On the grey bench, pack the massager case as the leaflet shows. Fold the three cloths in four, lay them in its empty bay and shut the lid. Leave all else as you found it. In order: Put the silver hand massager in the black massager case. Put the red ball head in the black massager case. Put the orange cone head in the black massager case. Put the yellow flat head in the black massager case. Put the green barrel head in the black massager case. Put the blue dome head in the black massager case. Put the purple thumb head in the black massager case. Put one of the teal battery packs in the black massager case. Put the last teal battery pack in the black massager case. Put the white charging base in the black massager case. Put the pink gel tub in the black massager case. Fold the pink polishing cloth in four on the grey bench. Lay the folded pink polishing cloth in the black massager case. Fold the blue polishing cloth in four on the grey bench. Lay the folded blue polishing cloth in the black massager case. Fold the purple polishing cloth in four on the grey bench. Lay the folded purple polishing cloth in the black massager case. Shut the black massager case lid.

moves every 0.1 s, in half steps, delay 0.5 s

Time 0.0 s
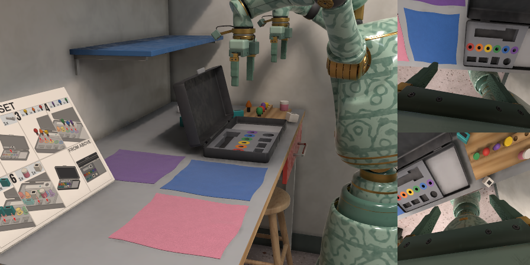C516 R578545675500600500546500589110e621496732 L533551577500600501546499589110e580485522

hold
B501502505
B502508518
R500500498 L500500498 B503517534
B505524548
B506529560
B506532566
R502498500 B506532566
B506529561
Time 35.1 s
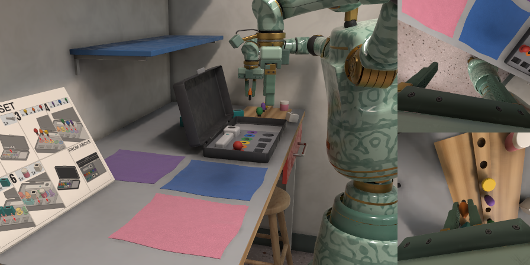C516 R558590734499600500595501469019e631535734 L542551510500600501510499599110e606485476

R502496400
R500496398
R497498394e444482497
R495498393e433476491
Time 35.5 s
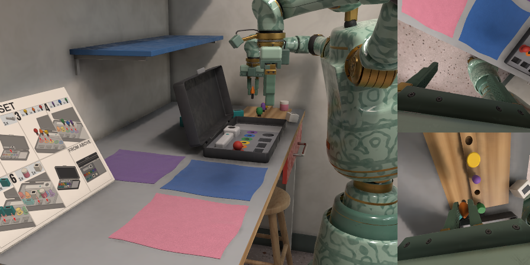C516 R558587716500600501595501469019e629535734 L542551510500600501510499599110e606485476

R493496393e421474483
R491498394e414480478
R487500394e406480468
R484500397
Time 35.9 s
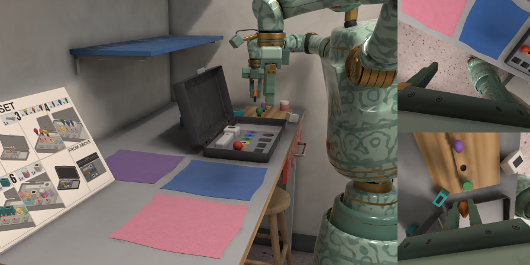C516 R558587694500600501595500469019e619532733 L542551510500600501510499599110e606485476

R480498400
R477500403
R473502404
R472502402
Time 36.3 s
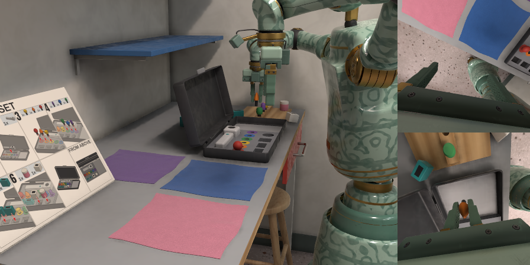C516 R556587672500600501595500469019e600527729 L542551510500600501510499599110e606485476

R472504402
R472506400
R470508402
R470508402
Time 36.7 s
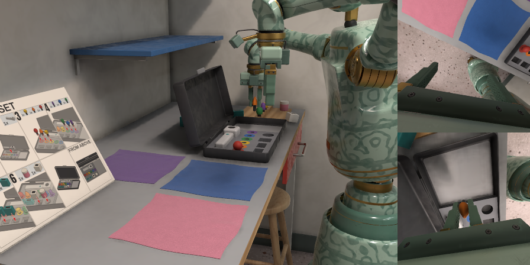C516 R551587650500600501595500469019e580525716 L542551510500600501510499599110e606485476

R471512404
R472514410
R472516412
R473522416
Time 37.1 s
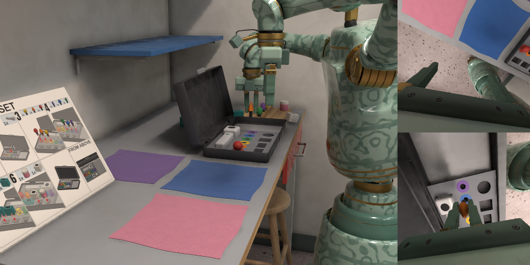C516 R545588629500600501595500469019e563526699 L542551510500600501510499599110e606485476

R475540424
R478554433
R486538458
R495512485
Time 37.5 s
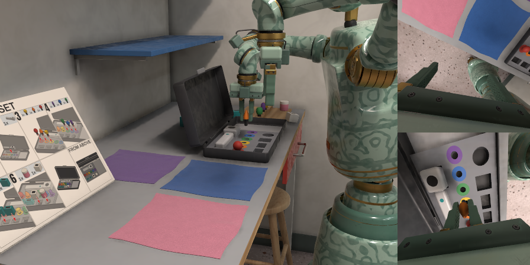C516 R539591609501600500595499469019e554528680 L542551510500600501510499599110e606485476

R500502498
hold
R500500500500500500507
R500502502
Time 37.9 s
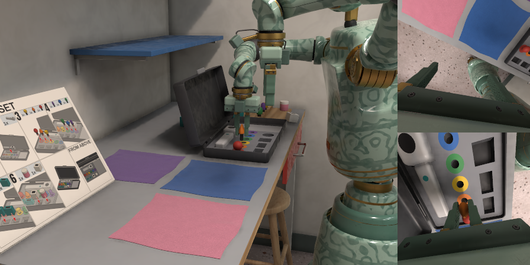C516 R535600596501600500595499469019e550534666 L542551510500600501510499599110e606485476

R503504504
R503506504
R500506502500500502507
R500504502
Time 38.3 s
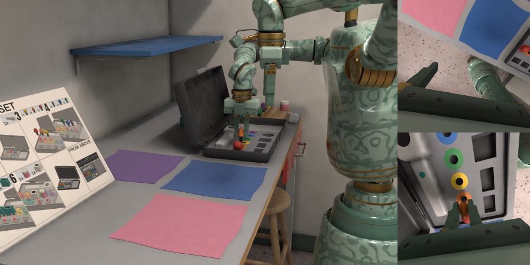C516 R535600595500600500595500469019e550534666 L542551510500600501510499599110e606485476

hold
hold
R502498500500500500507
hold
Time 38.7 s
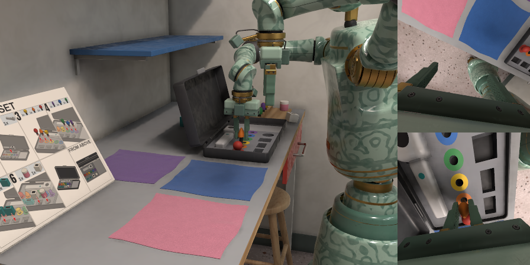C516 R535601596500600500595500469021e551535666 L542551510500600501510499599110e606485476

hold
hold
R502498500
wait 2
R500498500
hold
R500500500
R500504502
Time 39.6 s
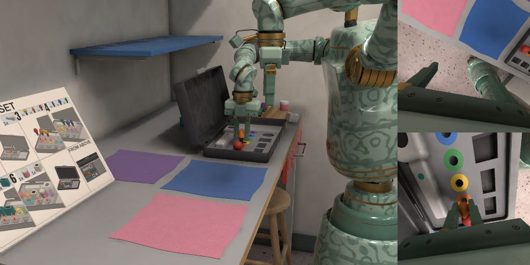C516 R535601596500600500595500469022e551535666 L542551510500600501510499599110e606485476

R502506502
R502508502
R500510500
R500512500
R502514500
R502516500
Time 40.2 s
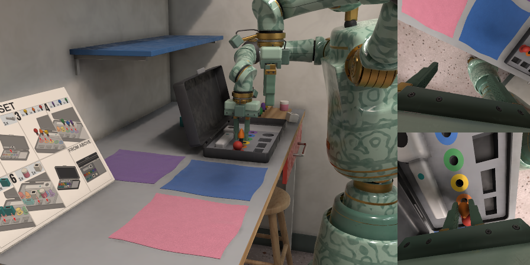C516 R535602596500600500595500469022e551535666 L542551510500600501510499599110e606485476

R500514500
R500512500
R500510502
hold
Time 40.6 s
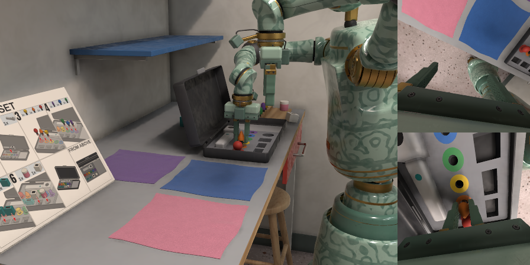C516 R535605596500600500595500469022e551537666 L542551510500600501510499599110e606485476

hold
hold
R502500500500500500518
R502498500
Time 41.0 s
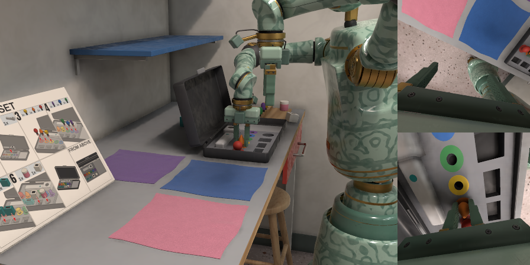C516 R535608596500600500595500469022e551539666 L542551510500600501510499599110e606485476

R502496500
R500494502
R500476502
R500456500
R502444500
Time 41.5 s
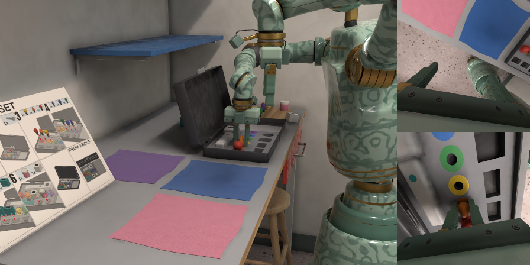C516 R535608596500600500595500469040e551539666 L542551510500600501510499599110e606485476

R502442500
R500464500
hold
hold
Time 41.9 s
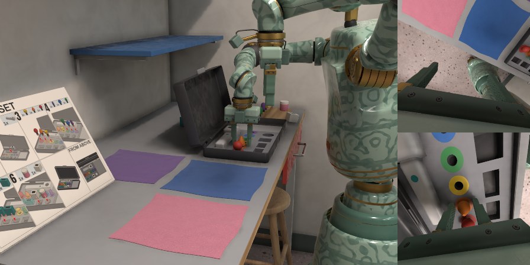C516 R535604596500600500595500469040e551536666 L542551510500600501510499599110e606485476

hold
R511480536500500500503
R519464574500500500505
R525466593
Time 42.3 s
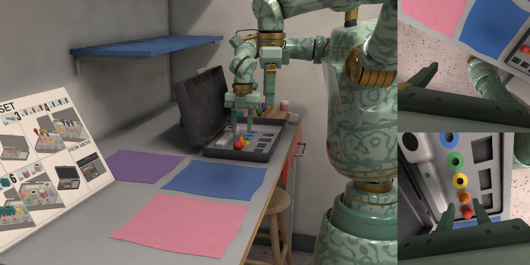C516 R535595596500600500595500469040e551531667 L542551510500600501510499599110e606485476

R527478593
R527486593
R527490593
R527492595
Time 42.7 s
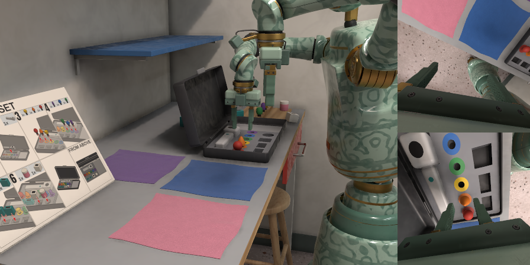C516 R537591604499600500595500469045e552528675 L542551510500600501510499599110e606485476

R529494594502500498503
R529494596
R529494596
R530494598
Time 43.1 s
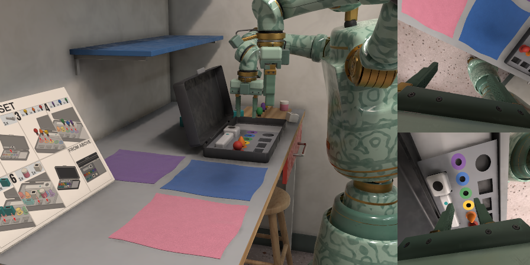C516 R542588624499600499595501469045e561525694 L542551510500600501510499599110e606485476

R529496596
R529498596
R529498596502500500503
R529498596
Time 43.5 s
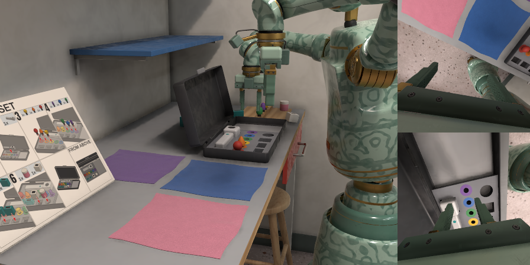C516 R548586644500600500595500469048e575524712 L542551510500600501510499599110e606485476

R529498596
R527500596
R527502596
R527502596
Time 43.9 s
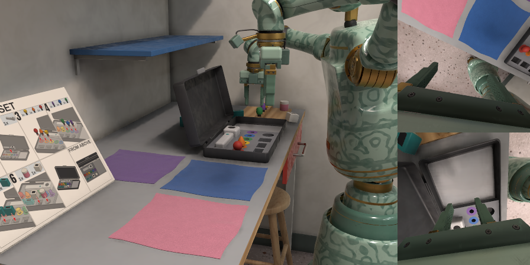C516 R554586665500600500595500469051e594525726 L542551510500600501510499599110e606485476

R528504598
R528506598
R526506599
R527508596
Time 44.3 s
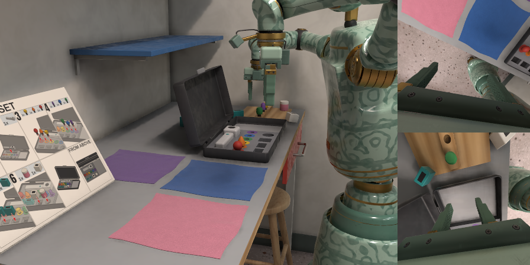C516 R560586686500600500595500469051e616530733 L542551510500600501510499599110e606485476

R529510594
R527510593e545518491
R528516590e539516492
R528532588e533514491
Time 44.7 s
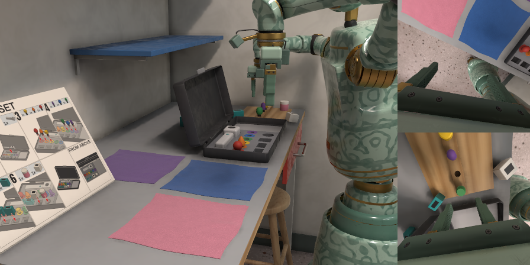C516 R566587707499600500595500469051e633536734 L542551510500600501510499599110e606485476

R526542578e525510493
R516530548e514504497
R507510517e506500499
Re502500500
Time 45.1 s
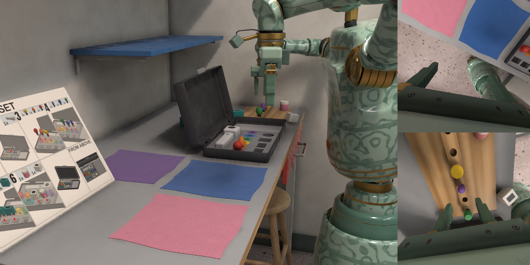C516 R571590727500600500595500469051e644540732 L542551510500600501510499599110e606485476

hold
R500502502
R500512502
R500524500500500500497
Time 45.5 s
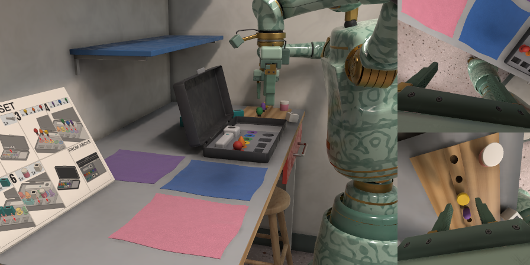C516 R575596738500600500595500469051e647541731 L542551510500600501510499599110e606485476

R500530500
R500530500
R500528502
R500526502
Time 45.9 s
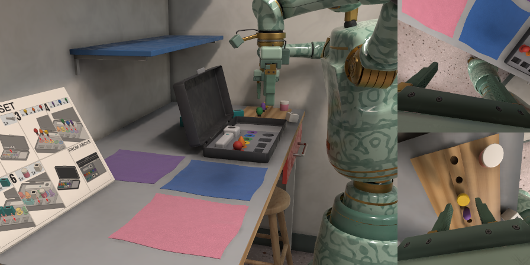C516 R575597738500600500595500468051e647541731 L542551510500600501510499599110e606485476

R500516500
hold
hold
R502500500500500500497
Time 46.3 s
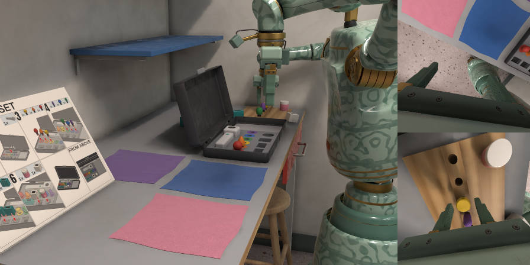C516 R575603738500600500595500469048e647541732 L542551510500600501510499599110e606485476

hold
hold
R500498500500500500497
hold
R500498500500500500497
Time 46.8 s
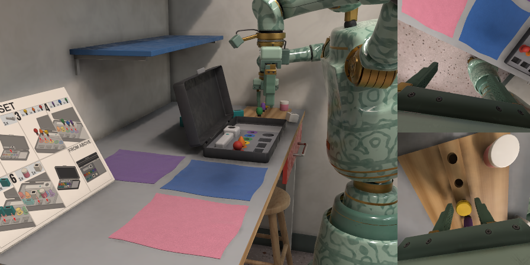C516 R575606738500600500595500469048e647541732 L542551510500600501510499599110e606485476

hold
R502500500500500500497
hold
R500500500500500500497
